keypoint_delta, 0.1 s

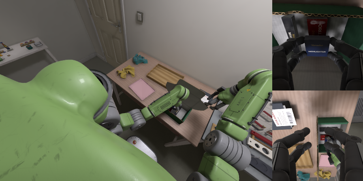R 471 522 257, -10 99 10, -70 1 -71, 29, tips 18 -23 147, 18 22 146, -18 22 146, -18 -22 146. L 299 699 328, 16 97 16, -72 0 70, 48, tips 18 31 146, 18 -33 146, -18 -32 147, -18 31 147. Base. Camera 760, 0 83 56, 100 0 0

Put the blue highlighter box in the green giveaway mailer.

R500500500503500503497500497t500500500i500500500m500500500r500500500 L500523500512500489491499509t500496499i500506499m500507498r500493499 B500500500
